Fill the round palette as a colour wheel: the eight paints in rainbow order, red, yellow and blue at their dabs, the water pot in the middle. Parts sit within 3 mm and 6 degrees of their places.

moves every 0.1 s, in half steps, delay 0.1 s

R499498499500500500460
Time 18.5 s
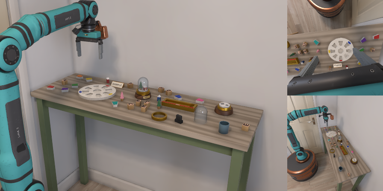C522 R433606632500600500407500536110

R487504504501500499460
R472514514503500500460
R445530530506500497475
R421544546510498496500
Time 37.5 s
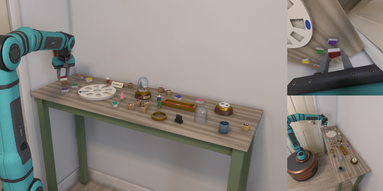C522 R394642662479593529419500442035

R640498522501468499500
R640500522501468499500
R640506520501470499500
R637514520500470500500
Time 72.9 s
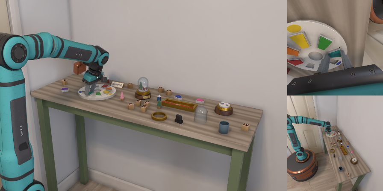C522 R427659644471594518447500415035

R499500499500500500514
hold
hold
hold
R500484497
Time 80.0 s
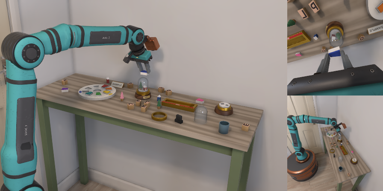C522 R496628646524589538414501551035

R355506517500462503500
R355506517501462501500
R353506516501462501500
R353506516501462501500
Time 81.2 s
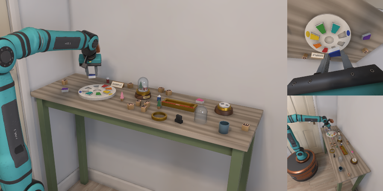C522 R426639654495589544401501488035

R451590505499476501500
R475574500
R490548499
hold
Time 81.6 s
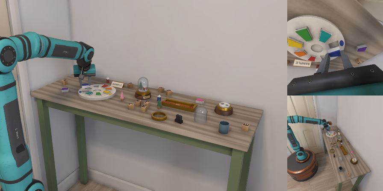C522 R420653654490590543403500478035

R499508499
hold
hold
hold
hold
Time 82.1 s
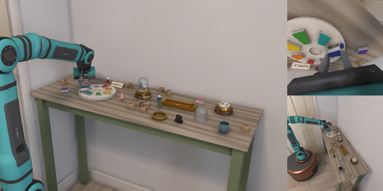C522 R420654655490590543403500478035

hold
hold
R503498497
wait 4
R499504499
R499512499
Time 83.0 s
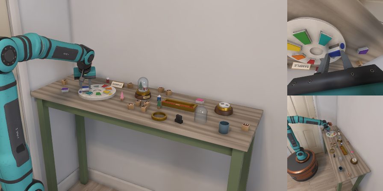C522 R420654654490590543403500478035

R499516499
R500516497
R500516497
R500514497
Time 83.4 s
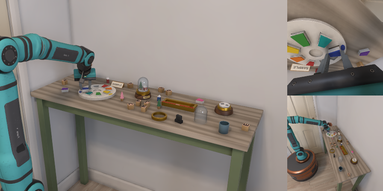C522 R420657654490590543403500478035

R499510499
hold
hold
hold
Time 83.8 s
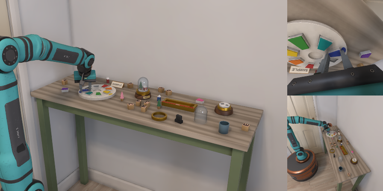C522 R420659654490590543403500478035

R500498497500500500514
hold
hold
hold
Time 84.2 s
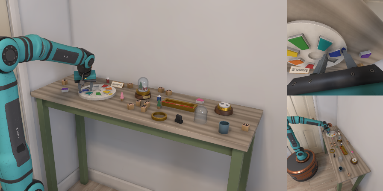C522 R420659654490590543403500478049

R499488499
R499470499
R489446503500502500500
R470426507497504500500
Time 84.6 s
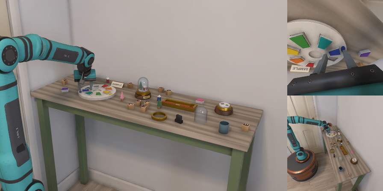C522 R420655654490590543402500478049

R445426516496508499500
R421442524493512499500
R404466529491514497500
R394486531490514499500
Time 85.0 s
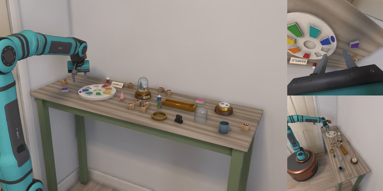C522 R409645658494591540401500484049

R397504531492512500500
R406520528492510500500
R427528521494508500500
R452530512
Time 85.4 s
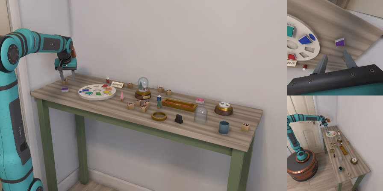C522 R392647663497593536400500490049

R476524505
hold
R499506499
hold
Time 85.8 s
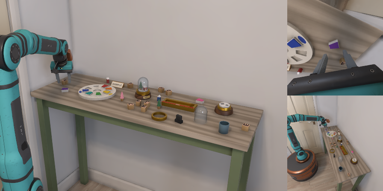C522 R389651664497594535400500491049

hold
hold
R501522499
R501546499
R500558497
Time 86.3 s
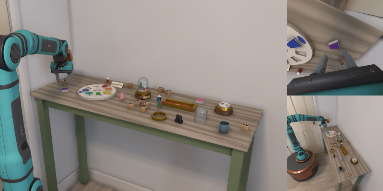C522 R390653664497593535400500491049

R500550497
R500528497
hold
hold
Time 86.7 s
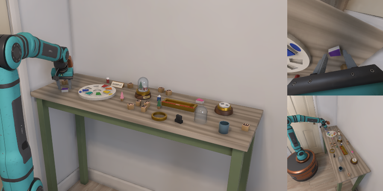C522 R390661664497593535400500491049

hold
R500498497500500500479
hold
hold
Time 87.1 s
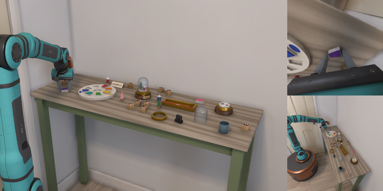C522 R390661664497593535400500491035

hold
R499494499
R499476499
R503450500500502500504
R517420500500512500500
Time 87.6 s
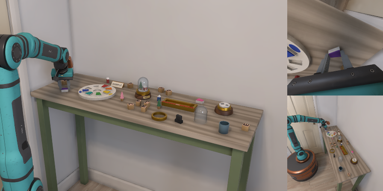C522 R389659664497594535400500491035

R538402501500526500500
R574410502500542500500
R605436504500556500500
R627472507501564499500
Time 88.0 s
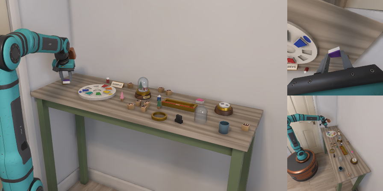C522 R395646664501594535400500503035

R630500507501566499500
R615532506500560497500
R589554503500552497500
R557560502499534499500
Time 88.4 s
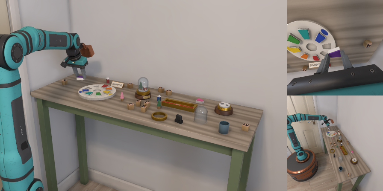C522 R415644666513593533408499539035

R528550500500518500500
R511530497
R503514497
hold
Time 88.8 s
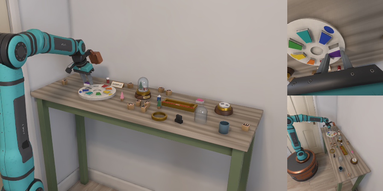C522 R423654666518594530415500553035

hold
hold
hold
R499506499501500499500
R499514499
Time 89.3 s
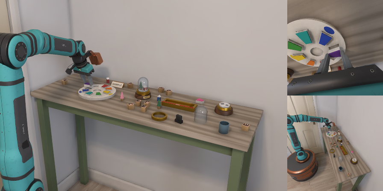C522 R423654666518594530415500553035

R499518499
R501516499
R501514499
R501514499
